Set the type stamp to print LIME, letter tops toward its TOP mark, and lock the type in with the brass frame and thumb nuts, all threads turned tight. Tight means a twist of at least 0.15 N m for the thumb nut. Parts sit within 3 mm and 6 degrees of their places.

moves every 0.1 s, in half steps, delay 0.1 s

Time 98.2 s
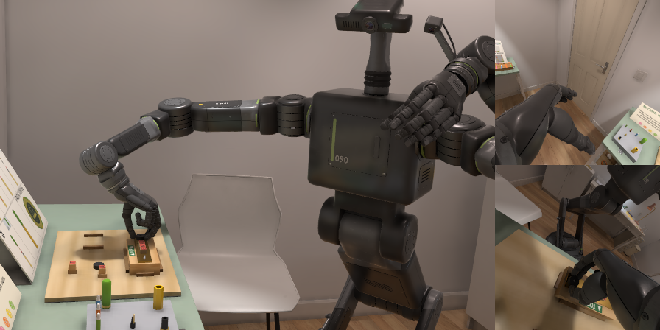C511 R435616591500600500599500510018t515529624i523563625m507562626r490540564l479539557e448547647 L557523480427568500509510599096t515512623i521394624m504394625r487393622l472396602e650549495

R502498501500620500500t502511497i499495498m500493497l501501498e529480600
R502498501498622499500i499494498r500500497l501501498
R502498501498622499500r500500497l500500498
R502498501497614500500l500500498
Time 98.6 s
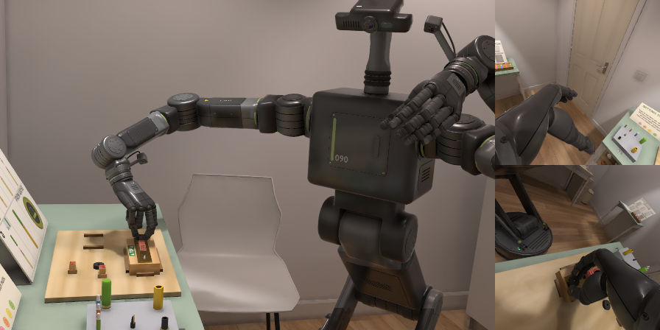C511 R435616591500600501577501436017t515530624i523563625m506562625r490540561l479540554e453544665 L557523480427568500509510599096t515512623i521394624m504394625r487393622l472396602e650549495

R502496501499604502500r500501497l500500498
R502498501499596502500
R502498501500586500500
R502498501500574500500t501511497r500501499l500501499
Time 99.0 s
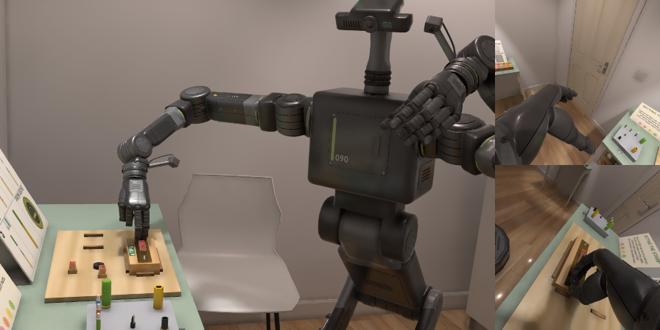C511 R435616591500600501516501401017t515530624i523563625m507562625r490541557l479541552e460540679 L557523480427568500509510599096t515512623i521394624m504394625r487393622l472396602e650549495

R502498501500566500500
R503498500499564502500
R503498500499566502500t501509498i500495499m499494498r499501499
R503498500500566500500t502511497m499493498
